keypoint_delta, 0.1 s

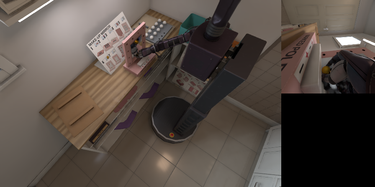R -51 942 791, -77 60 21, -54 -44 -72, 11, tips 13 22 104, 13 56 105, 6 36 58, -8 34 51, -18 33 47. Base. Camera 1817, -3 90 43, 100 4 0

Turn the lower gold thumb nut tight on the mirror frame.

R498499496508502513502503504t500497500i500503500m500500501r500500501l500499501 B500500500
